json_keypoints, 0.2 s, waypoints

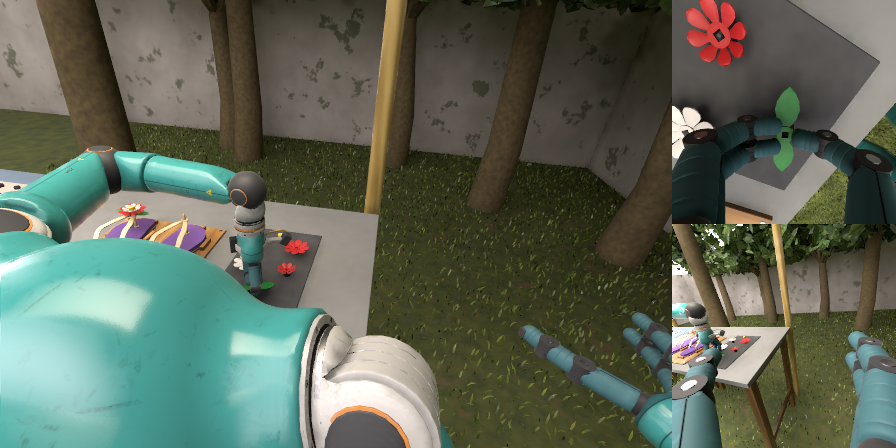R 232 -452 256, 87 48 -7, 48 -88 -8, 126, tips 0 -75 146, 12 74 147, -12 74 147. L 414 78 19, 0 0 -100, -83 -55 0, 8, tips 0 16 130, 12 -10 131, -12 -10 131. Base. Camera -135 -252 551, 83 23 -50, 30 -95 6
{"right": {"points": [126.9, -510.2, 264.1, 196.9, -388.4, 261.9, 266.4, -516.4, 249.5], "thumb": [0.0, -74.9, 145.6], "index": [11.5, 73.6, 146.7], "middle": [-11.5, 73.6, 146.7]}, "left": {"points": [413.6, 77.7, 138.7, 401.7, 69.8, 18.7, 425.3, 85.4, 18.7], "thumb": [0.0, 15.6, 129.6], "index": [11.5, -9.7, 131.1], "middle": [-11.5, -10.1, 131.1]}, "base": [0.0, 0.0, 0.000]}

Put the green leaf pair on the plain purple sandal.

{"right": {"points": [126.8, -510.2, 264.1, 196.8, -388.4, 261.9, 266.4, -516.3, 249.5]}, "left": {"points": [413.0, 78.2, 162.3, 405.2, 72.3, 42.3, 421.9, 83.2, 42.4], "thumb": [0.0, 12.8, 128.2], "index": [11.5, -7.1, 129.9], "middle": [-11.5, -7.4, 129.3]}, "base": [-0.2, 0.2, 0.000]}
